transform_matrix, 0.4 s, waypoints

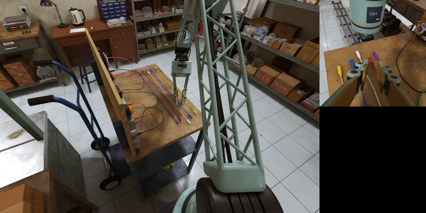R 585 -240 933, -64 38 -67, 51 86 0, 24. Camera 51 173 1585, 61 -31 -73, -46 -89 0
matrix: -0.573 0.510 -0.641 0.585 0.337 0.860 0.383 -0.240 0.746 0.003 -0.665 0.933; gripper: 0.024

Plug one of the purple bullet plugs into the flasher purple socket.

matrix: -0.526 0.079 -0.847 0.553 0.042 0.997 0.067 -0.198 0.849 -0.001 -0.528 0.912
